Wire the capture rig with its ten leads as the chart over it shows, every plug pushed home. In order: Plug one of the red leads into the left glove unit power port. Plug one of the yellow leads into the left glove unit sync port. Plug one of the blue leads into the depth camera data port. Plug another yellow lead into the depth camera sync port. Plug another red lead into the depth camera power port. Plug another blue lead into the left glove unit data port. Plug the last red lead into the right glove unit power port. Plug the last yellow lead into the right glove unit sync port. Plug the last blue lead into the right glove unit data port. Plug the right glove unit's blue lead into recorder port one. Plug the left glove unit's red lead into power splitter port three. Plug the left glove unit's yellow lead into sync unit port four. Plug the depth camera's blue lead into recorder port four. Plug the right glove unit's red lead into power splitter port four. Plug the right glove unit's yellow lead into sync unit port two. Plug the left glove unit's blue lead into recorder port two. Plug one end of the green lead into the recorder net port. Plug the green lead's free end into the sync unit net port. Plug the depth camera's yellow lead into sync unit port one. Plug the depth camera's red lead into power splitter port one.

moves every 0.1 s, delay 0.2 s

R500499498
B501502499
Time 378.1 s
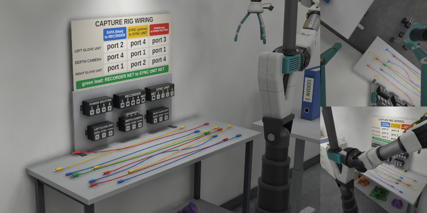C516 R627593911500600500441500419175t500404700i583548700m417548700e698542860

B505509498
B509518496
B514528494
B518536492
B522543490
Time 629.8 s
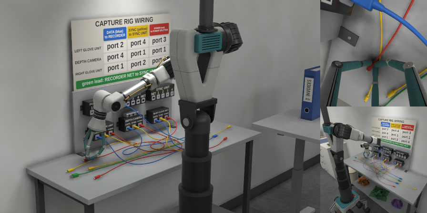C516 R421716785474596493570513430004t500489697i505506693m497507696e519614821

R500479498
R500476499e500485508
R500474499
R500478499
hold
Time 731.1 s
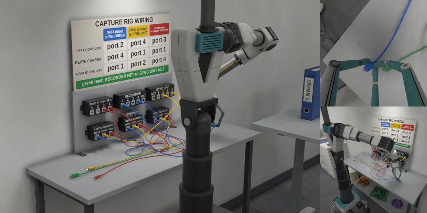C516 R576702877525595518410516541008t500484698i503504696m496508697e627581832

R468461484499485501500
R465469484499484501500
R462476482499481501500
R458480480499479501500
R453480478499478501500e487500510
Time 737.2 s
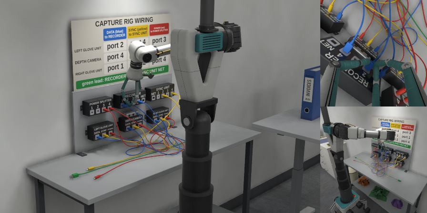C516 R466667846485597518446508416008t500484698i505505695m499508696e565582849

R500499498t500510497i493495497m507492496
R501499497t500501500i500500501m500500501
R502499496t500499500i501500500m499500500
R502499496t500499500i501501500m499500500
R503498496t500499499i502501499m498500499
R503497496t500498499i503501500m498501499
R504492495
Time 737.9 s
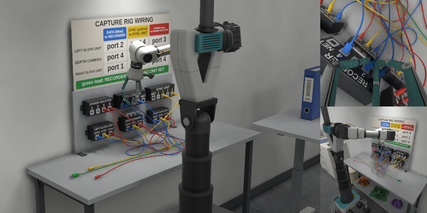C516 R466667845485597518447508416012t500481699i506506696m497510697e566582849

R504489494500500499500t500499500i502501500m498501500e504493501
R504490495t500500501i506503502m491501502e504492501
Ri507503503m489501503
Rt500500501i507503503m490500502
Rm495500501
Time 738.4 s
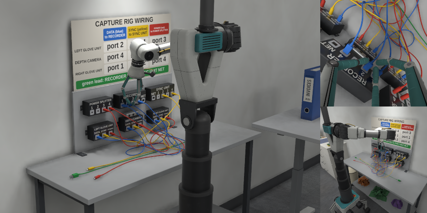C516 R468664844486597518447508416022t500480699i513509697m488511698e567580849

Ri503501501m497499501
hold
R502494494500499500500t500502500i498498500m502498500
R508486486500497500500t500508497i489493496m511494496
R508483474500495501500t500500501i500500501m501500500
R504486462501494501500t500497501i504502501m497502501
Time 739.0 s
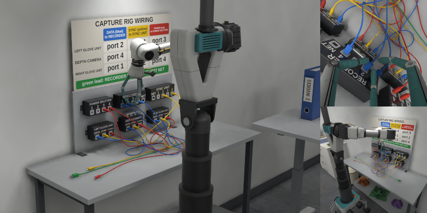C516 R469663843486597518447508415025t500481699i516509699m484509699e568580849

R495493455501490501500m494503502
R489500455501484501500
R483507453501480501500
R480511448501478501500e475508497
R476514443501479501500e466509495
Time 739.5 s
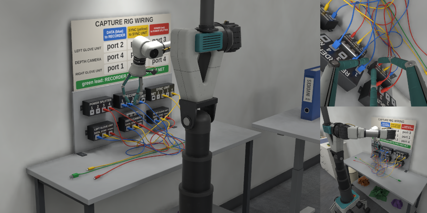C516 R468660827482597516460508409027t500480699i517510699m483510699e565580849

R473515440501479502500
R472516439501479502500
R473515439501479502500
R473515439501479502500
R473515439501480502500
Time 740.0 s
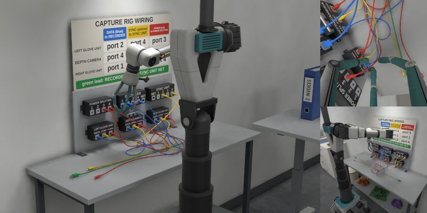C516 R457666803475596511491509401027t500480699i517510699m483510699e547585845

R473515439501480502500
R473516440501480502500e459513480
R473516440501479502500e458511477
R472515440501479502500e459511475
R473515440501479502500e460510473
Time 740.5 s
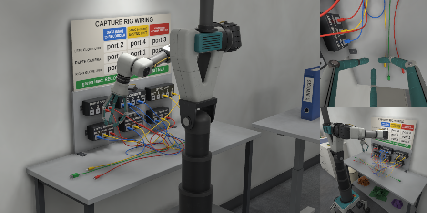C516 R445673776471596505521511403027t500480699i517510699m483510699e528592836

R473515441501479502500
R475517447501478502500
R476517455501478503500
R474522463501480503500
R470531467501483502500
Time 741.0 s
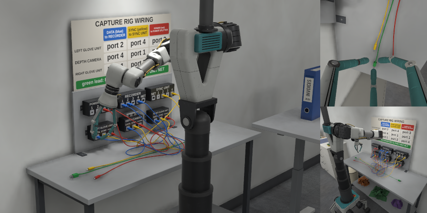C516 R434680751469595496551514415027t500480699i517510699m483510699e511596823

R467539473501485501500
R468542481501487501500
R472538490501489502500
R478532495500490502500
R484523498500493502500
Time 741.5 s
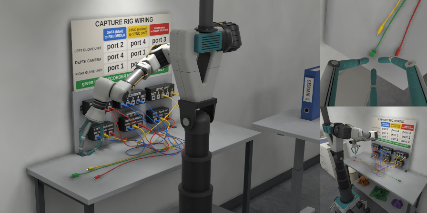C516 R422694739469594491568516429027t500480699i517510699m483510699e503601813

R491512499500496501500
hold
hold
hold
hold
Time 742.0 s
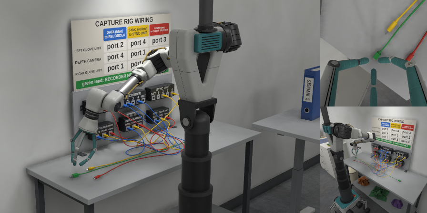C516 R415703738468594488575517436027t500480699i517510699m483510699e501605808

hold
R501500498
R501501498
hold
R500500499
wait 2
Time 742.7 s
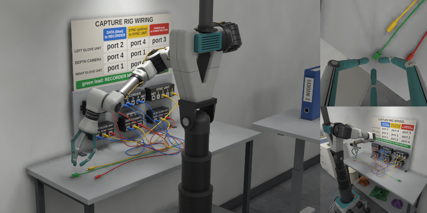C516 R416703738468594488575517436027t500480699i517510699m483510699e501605808

R501509499500499500500
R501518499
R502524498
R501524498
R500522498
R500521499
R499518499
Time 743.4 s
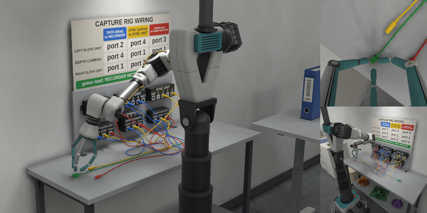C516 R416711738468594487575517436027t500480699i517510699m483510699e502610805

R499516500
R500511499
Ri505503503
Ri508505505
Ri511507506
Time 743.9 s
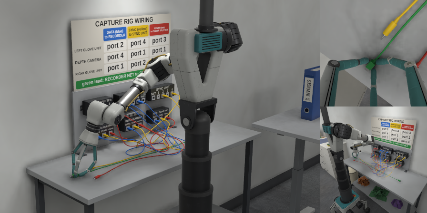C516 R416717738468594487575517436021t500480699i510506695m483510699e502613803

Ri513508507
Ri515509508
Rt500505500i506503505m504498500
Ri503502504
Rt500501500i502501504m504498500
